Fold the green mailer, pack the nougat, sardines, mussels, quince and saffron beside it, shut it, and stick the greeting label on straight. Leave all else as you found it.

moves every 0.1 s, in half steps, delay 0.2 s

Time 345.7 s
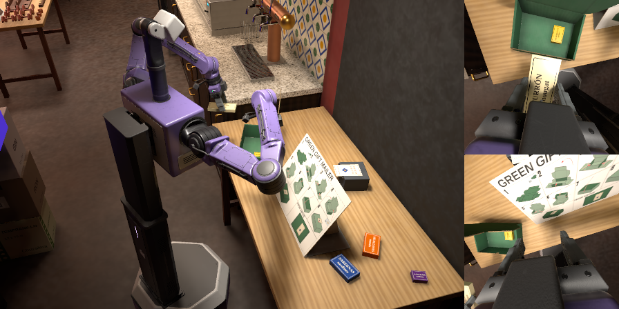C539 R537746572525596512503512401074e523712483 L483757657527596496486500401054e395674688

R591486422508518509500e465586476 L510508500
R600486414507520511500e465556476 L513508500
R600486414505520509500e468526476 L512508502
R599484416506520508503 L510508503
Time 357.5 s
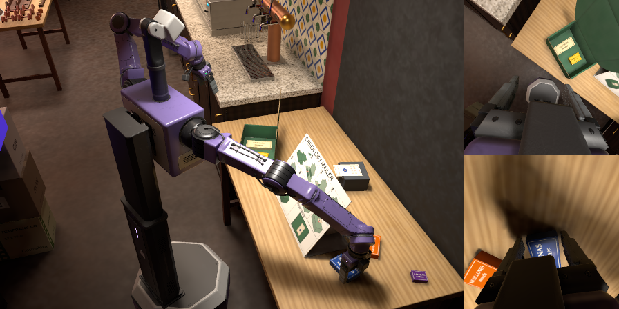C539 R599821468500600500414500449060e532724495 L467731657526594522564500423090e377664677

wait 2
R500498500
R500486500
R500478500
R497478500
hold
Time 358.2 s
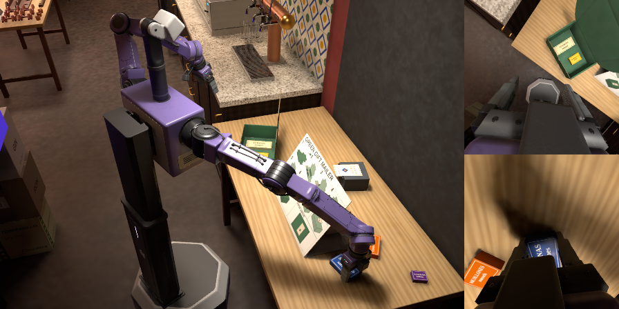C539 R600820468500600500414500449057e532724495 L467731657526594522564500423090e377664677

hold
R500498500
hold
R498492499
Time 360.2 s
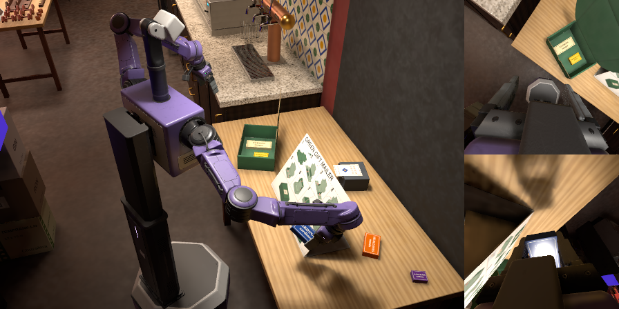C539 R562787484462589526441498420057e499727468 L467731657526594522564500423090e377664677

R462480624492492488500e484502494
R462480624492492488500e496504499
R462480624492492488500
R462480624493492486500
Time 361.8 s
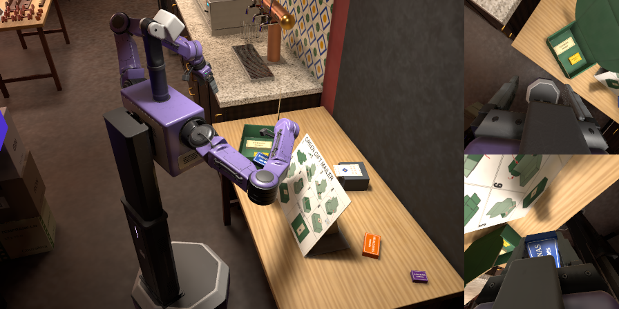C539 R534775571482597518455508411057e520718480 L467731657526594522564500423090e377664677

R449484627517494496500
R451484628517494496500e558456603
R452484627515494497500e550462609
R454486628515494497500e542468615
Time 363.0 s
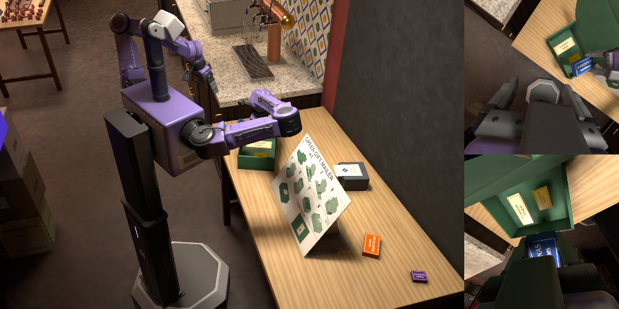C539 R518777637489596527470522407057e542700543 L467731657526594522564500423090e377664677

R542572597472484487500e436558649
R539570594473486485500e420568644
R525550567482488487500
hold
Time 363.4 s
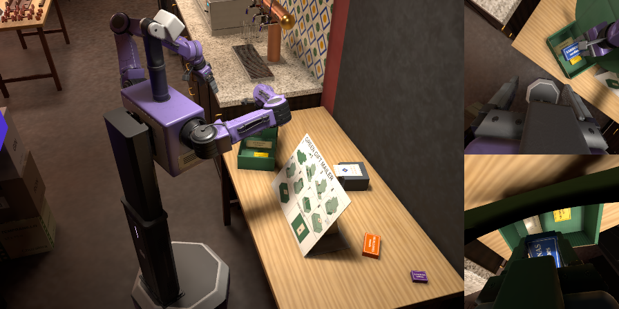C539 R526789654495600508480507402057e534708569 L467731657526594522564500423090e377664677

R501508508
R498500499
hold
R500502500
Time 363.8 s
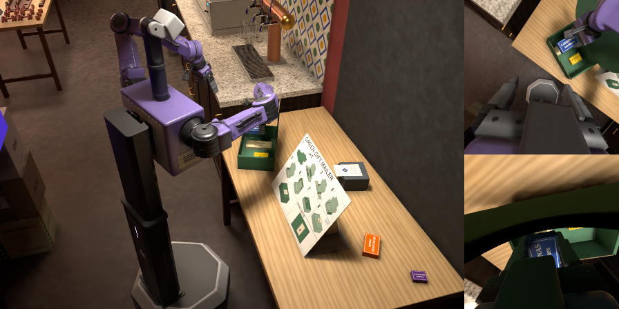C539 R529795663501600500486500401057e526715582 L467731657526594522564500423090e377663678

R503526500499500502500
R507554498
R507578495
R505584497
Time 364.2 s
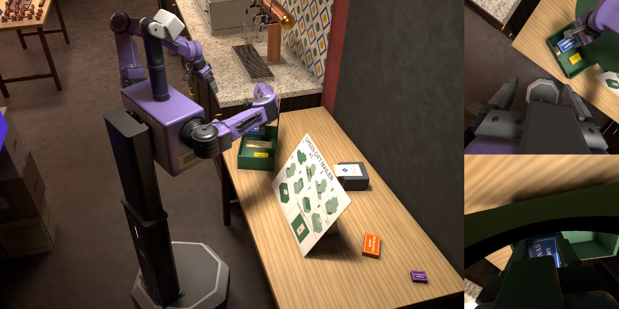C539 R529796662500600500486500401057e526716582 L467731657526594522564500423090e377663678

R501574498e485546508
R497558500e488542505
R500538500
R500522500
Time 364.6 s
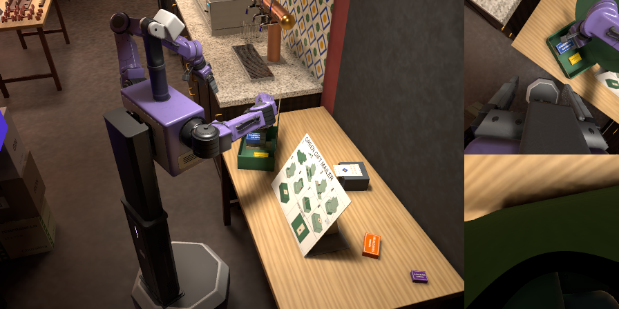C539 R530810662500600500486500401057e523724585 L467731657526594522564500423090e377664677

hold
R498504499500500500515
hold
hold
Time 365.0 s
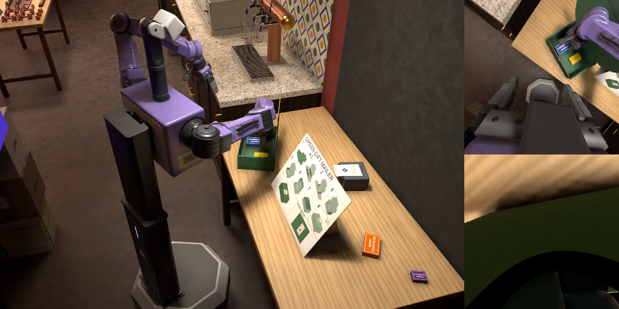C539 R530816662500600500486500401057e522728585 L467731657526594522564500423090e377664677

hold
R500498500
R500490500
R500478500
R500444500
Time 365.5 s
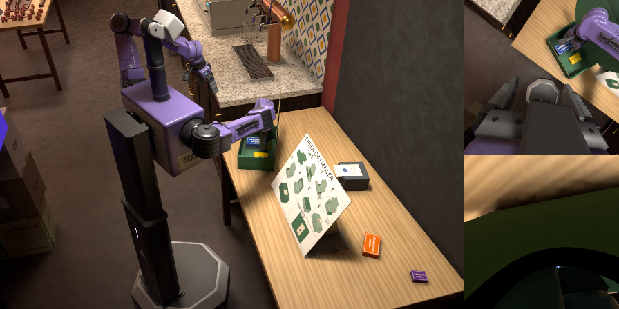C539 R530816662500600500486500401072e522728585 L467731657526594522564500423090e377664677

R500408497
R497384485500498497500e538424467
R491382464500496497500
R486396439499492494500
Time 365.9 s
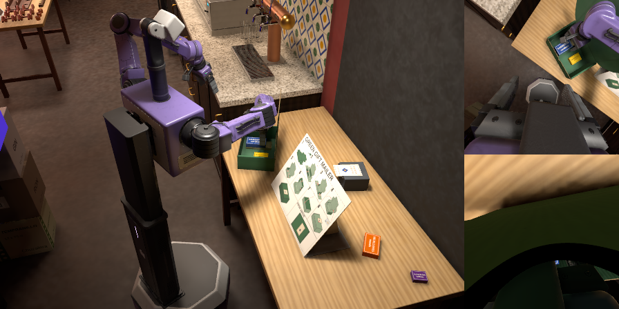C539 R530808662500600500486500401072e524722584 L467731657526594522564500423090e377664677

R484408416499490492500
R484416403499488489500e539416413
R488418402497488487500e531426409
R494416401497488487500e524434408
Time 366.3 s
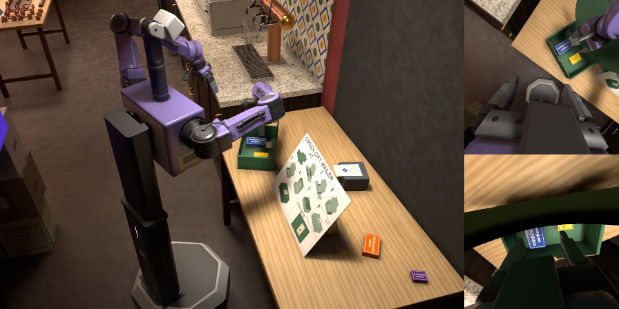C539 R528789653504600501490501401072e532706573 L467731657526594522564500423090e377664678

R498416402496488489500
R504416402498488490500
R509418401498488490500
R515420398499488489500e501460392
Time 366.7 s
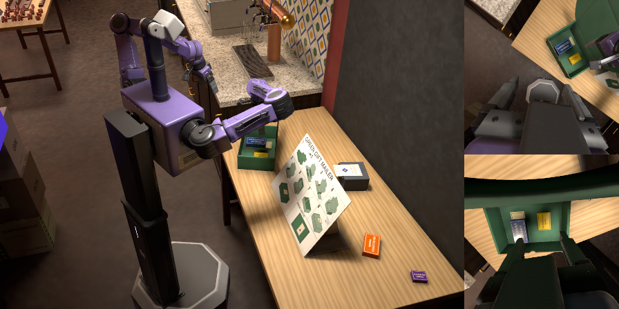C539 R527774636512599502497502400072e537694557 L467731657526594522564500423090e377664677

R519422399497488487500e498472387
R525424398497488487500e494484386
R530426398497488487500e488492383
R534430396496488489500e483502379
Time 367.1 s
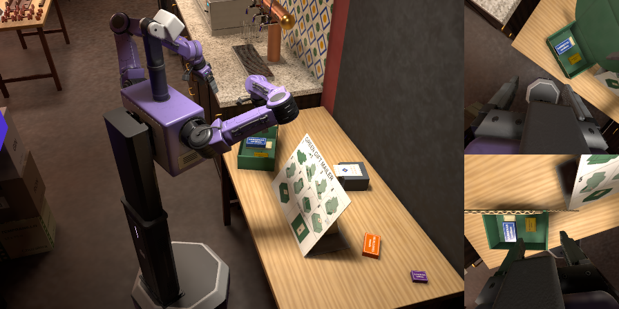C539 R529759618519598503505502400072e537686537 L467731657526594522564500423090e377664678

R536436400496488489500e481514382
R526456428496492492500
R514478462
hold
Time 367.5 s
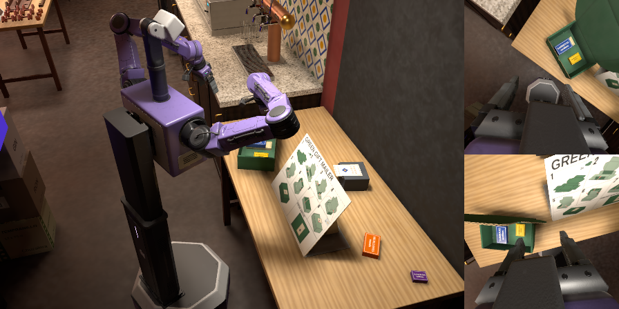C539 R534747601525597504513501401072e535686516 L467731657526594522564500423090e377664678

hold
hold
hold
hold
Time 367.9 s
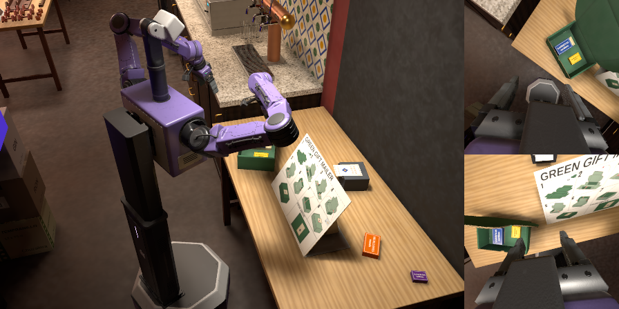C539 R536744596527596504514500401072e534687511 L467731657526594522564500423090e377664677

L500500497
R501498498 L503500497
hold
L501500498
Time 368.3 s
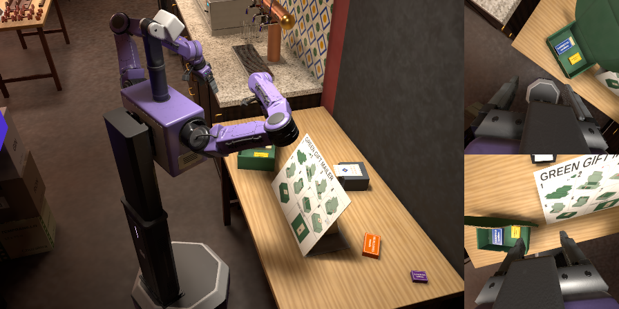C539 R536744596527596504514500401072e534687511 L467731656526594522564500423090e377664677

hold
hold
hold
R500500500 B500500498
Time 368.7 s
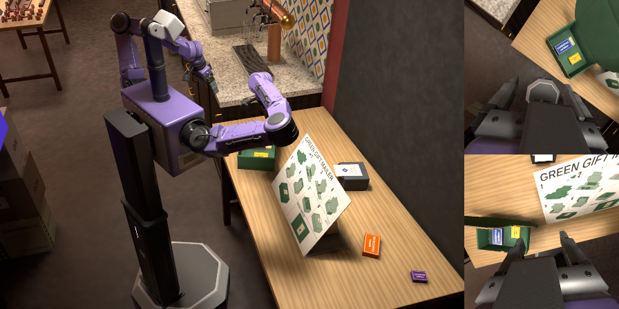C539 R536744596527596504514500401072e533687511 L467731656526594522564500423090e377663677

B500500493
B500500485
B500500475
B500500466
R501500496 B500500458
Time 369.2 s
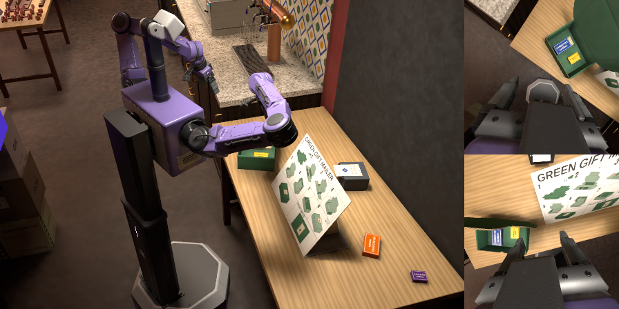C539 R537744594527596503512499401072e532687508 L469731655527594521562500422090e379663678

L501500498 B500500451
L501500498 B500500444
B500500437
B500500431
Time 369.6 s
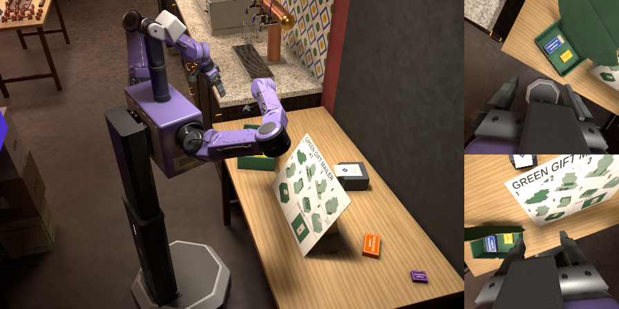C539 R539744579528596500501500400072e524687495 L478731649529594518553500415090e392663682

R501500498 B500500426
L501500498 B500500422
B500500418
B500500416
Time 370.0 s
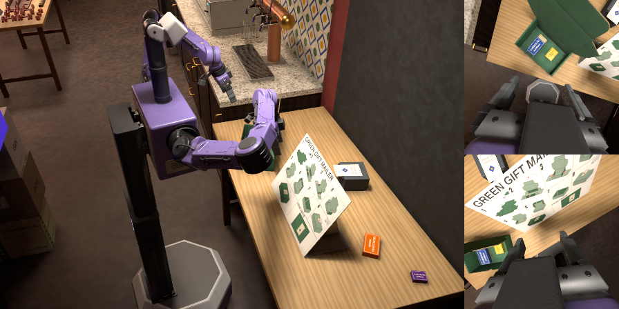C539 R538744556527596495482500402072e508687476 L492731636532594512536500407090e414663684

B500500414
B500500413
B500500413
B500500414
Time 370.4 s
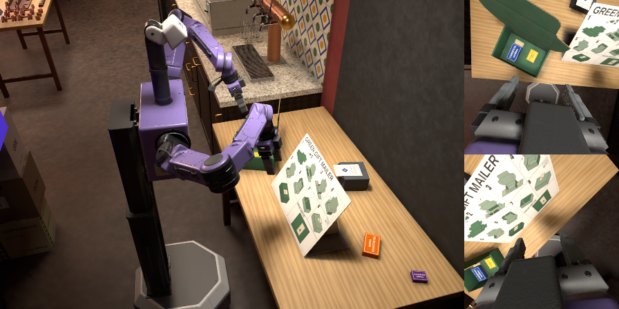C539 R531744528525596488459500409072e483687457 L506731616534594504513500401090e441663682

B500500416
B500500419
B500500424
B500500428
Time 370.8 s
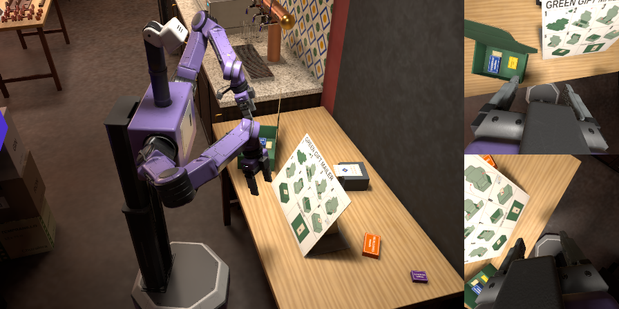C539 R517744501521596483438500422072e453687445 L514731593534594496488500401090e468663673

B500500433
B500500439
B500500447
B500500454
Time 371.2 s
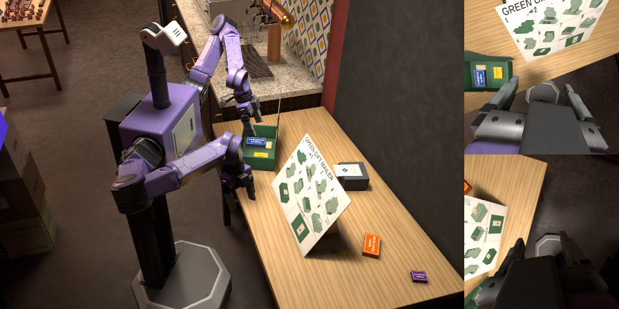C539 R500744482517596478423500437072e426687441 L517731572532594489467500406090e489663660

R501500502 B500500462
B500500470
L501500502 B500500479
R501500502 L502500504 B500500488
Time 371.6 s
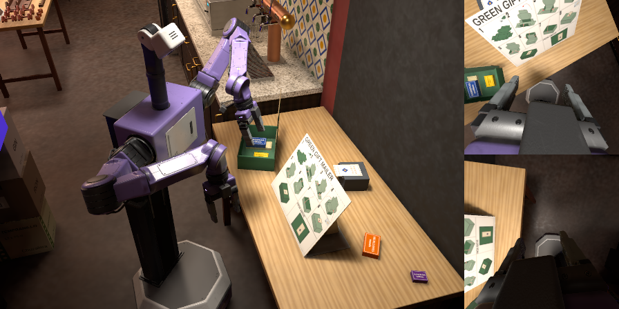C539 R487744471514596476415500448072e408687441 L516731558530594485454500411090e500663649

R502498503 B502500496
B510500500
L501500502 B524500501
B538500500
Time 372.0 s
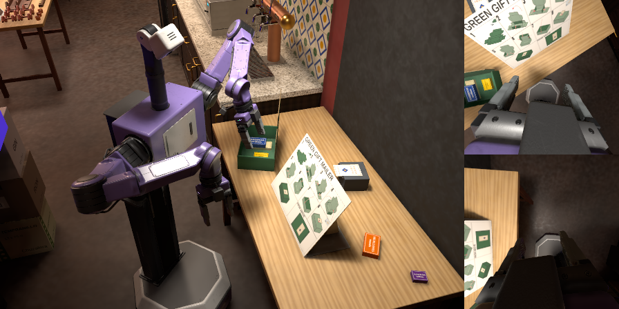C539 R483744469513596476413500452072e403687441 L516731555530594483451500413090e504663646

B549500500
B557500500
B563500500
R500500500 B566500500
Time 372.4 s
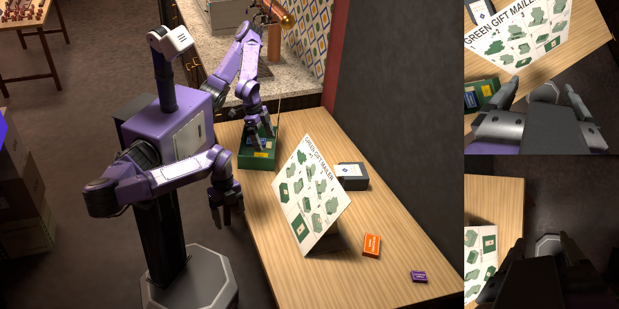C539 R495743462513596475413500452072e415687435 L527731549530594483451500413090e516663640

B564500500
B559500500
B550500500
B539500500
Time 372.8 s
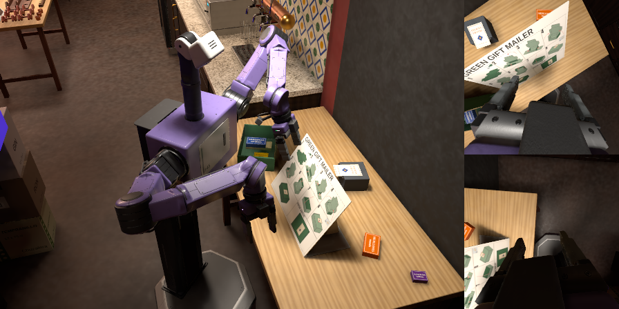C539 R519744449513596476413500451072e438687422 L551731535530594483451500413090e539663627

B526500500
B513500501
B503500505
B499500513
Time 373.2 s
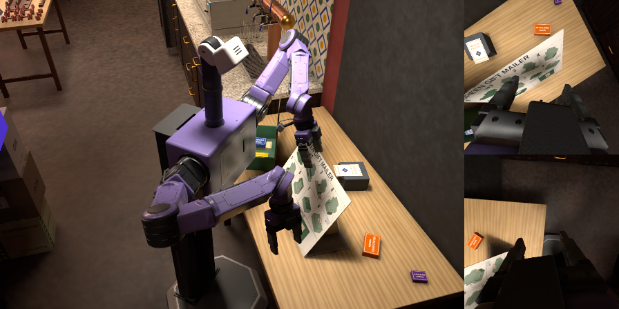C539 R535744440513596476413499452072e453687413 L567732526529594484451500413090e553663618

B499500524
R503500501 B500500535
R507502501 L505502502 B500500545
B500500554
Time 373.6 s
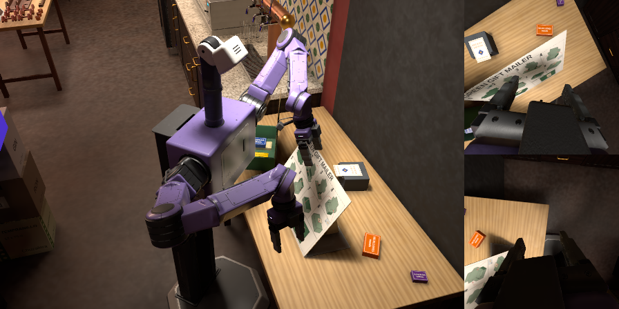C539 R537744443514596476414500449072e458687412 L566731530530594484454500411090e551663621

B500500562
L497498503 B500500568
R499498503 B500500574
B500500579
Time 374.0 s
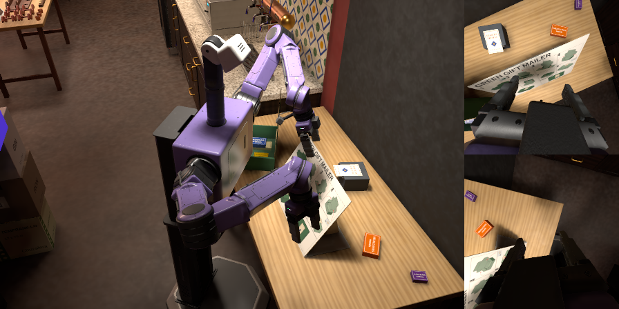C539 R552744454517596479423500437072e478687412 L568731544532594489467500405090e539664632

L500500500500498500500 B500500582
R500500502 L500500502 B500500584
B500500584
B500500584
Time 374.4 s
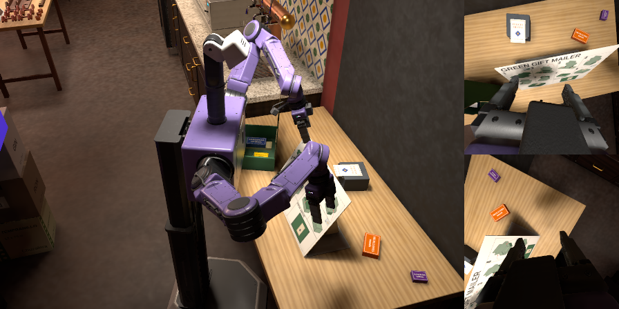C539 R569744474521596483439500421072e506687418 L565731566534594496489500401090e517664646

B500500581
B500500578
B500500573
B500500567
